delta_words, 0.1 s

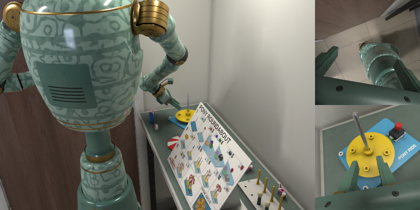R 78 770 1484, 71 69 12, 17 0 -99, 35. L -410 689 1373, 7 98 20, 94 0 -33, 110. Base. Camera 866, -2 46 89, 100 4 0

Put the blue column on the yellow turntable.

R left 55 up 7 near 9 tipnear 1 ccw 5 tipleft 2 open 5 L right 0
